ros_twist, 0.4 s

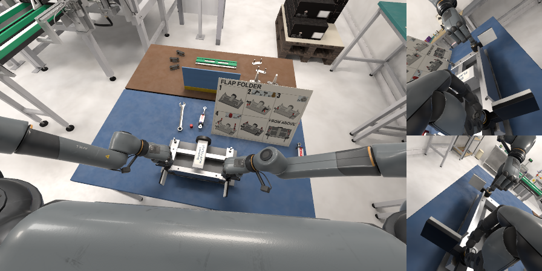R 323 -92 90, 0 5 -100, 14 99 5, 0, tips 16 35 122, 24 57 124, 6 45 64, -13 42 57. L 360 188 89, 3 -6 -100, -15 99 -6, 1, tips 14 -34 123, 25 -59 124, 6 -45 64, -13 -42 57. Base. Head 4 60. Camera 114 5 778, 50 3 -87, 7 -100 0

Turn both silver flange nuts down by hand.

right_twist: {linear: {x: -0.004, y: -0.007, z: 0.001}, angular: {x: 0.01, y: -0.01, z: -1.82}}
right_gripper: {position: 0.000}
right_thumb: {thumb_x: 0.000, thumb_y: 0.000, thumb_z: 0.000}
right_index: {index_x: 0.000, index_y: 0.000, index_z: 0.000}
right_middle: {middle_x: 0.000, middle_y: 0.000, middle_z: 0.000}
right_ring: {ring_x: 0.000, ring_y: 0.000, ring_z: 0.000}
left_twist: {linear: {x: -0.002, y: -0.008, z: 0.003}, angular: {x: 0.00, y: -0.01, z: -1.75}}
left_gripper: {position: 0.000}
left_thumb: {thumb_x: 0.000, thumb_y: 0.000, thumb_z: 0.000}
left_index: {index_x: 0.000, index_y: 0.000, index_z: 0.000}
left_middle: {middle_x: 0.000, middle_y: 0.000, middle_z: 0.000}
left_ring: {ring_x: 0.000, ring_y: 0.000, ring_z: 0.000}
cmd_vel: {linear: {x: 0.000, y: 0.000}, angular: {z: 0.002}}
head: {pan: 0.00, tilt: 0.00}
